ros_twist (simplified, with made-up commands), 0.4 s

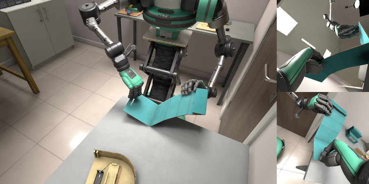R 505 3 869, -4 -7 -100, 26 96 -7, 0, tips 8 41 124, 20 40 120, 5 51 123, -13 47 122, -27 49 109. L 482 231 915, 99 -12 7, 13 59 -80, 0, tips 11 -50 121, 20 -61 125, 4 -62 125, -13 -70 121, -29 -65 109. Base. Camera 1034 248 1405, -68 -29 -67, -40 92 1

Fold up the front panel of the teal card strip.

right_twist: {linear: {x: 0.011, y: 0.139, z: -0.031}, angular: {x: 0.00, y: 0.00, z: 0.00}}
right_gripper: {position: 0.000}
right_thumb: {thumb_x: 0.001, thumb_y: -0.002, thumb_z: 0.002}
right_index: {index_x: 0.001, index_y: 0.002, index_z: 0.002}
right_middle: {middle_x: 0.000, middle_y: 0.000, middle_z: 0.000}
right_ring: {ring_x: 0.000, ring_y: 0.000, ring_z: 0.000}
right_little: {little_x: 0.000, little_y: 0.000, little_z: 0.000}
left_twist: {linear: {x: 0.003, y: 0.057, z: -0.132}, angular: {x: -0.55, y: 0.06, z: 0.01}}
left_gripper: {position: 0.000}
left_thumb: {thumb_x: 0.006, thumb_y: 0.000, thumb_z: 0.001}
left_index: {index_x: 0.002, index_y: -0.003, index_z: 0.002}
left_middle: {middle_x: 0.001, middle_y: 0.002, middle_z: 0.000}
left_ring: {ring_x: 0.001, ring_y: 0.009, ring_z: 0.000}
left_little: {little_x: 0.000, little_y: 0.000, little_z: 0.000}
cmd_vel: {linear: {x: 0.000, y: 0.000}, angular: {z: 0.000}}
